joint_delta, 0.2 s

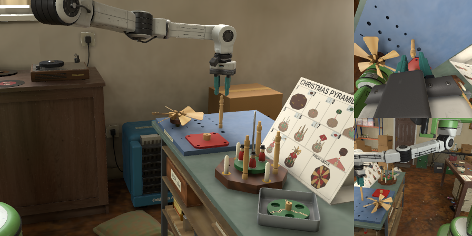R joints -64 76 83 41 -76 -84 -51, 837 406 170, 0 0 -100, 96 -28 0, 30. Torso joints 437. Base. Camera 752 -1243 571, -5 95 -30, 100 6 1

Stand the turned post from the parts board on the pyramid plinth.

R508480499481512520510500 B500500500
